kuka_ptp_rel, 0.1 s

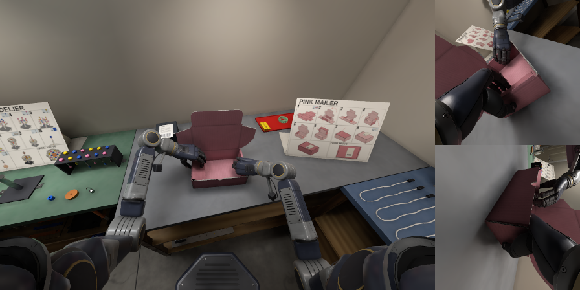R joints 48 14 -52 97 48 -66 -104, 519 -118 823, 68 0 -73, -2 100 -2, 4, tips 13 37 123, 20 56 125, 4 57 124, -12 58 121, -27 57 109. L joints 22 33 -25 82 60 -94 -71, 501 103 865, 11 -17 -98, -8 98 -17, 37, tips 16 -22 124, 21 -73 125, 4 -76 125, -12 -72 122, -28 -74 109. Torso joints 563. Base. Head 0 47. Camera 111 2 1424, 68 0 -73, 0 -100 0

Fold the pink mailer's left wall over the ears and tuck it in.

R: GRIP(0.0)
L: PTP_REL {A1 0.56, A2 -1.87, A3 -0.76, A4 2.54, A5 -2.51, A6 1.41, A7 -1.37}
L: GRIP(30.6)
L: SET_index({index_x 0.0, index_y 1.6, index_z 0.0})
L: SET_middle({middle_x 0.0, middle_y 1.0, middle_z 0.0})
L: SET_ring({ring_x 0.0, ring_y 1.7, ring_z 0.0})
L: SET_little({little_x 0.0, little_y 1.8, little_z 0.0})
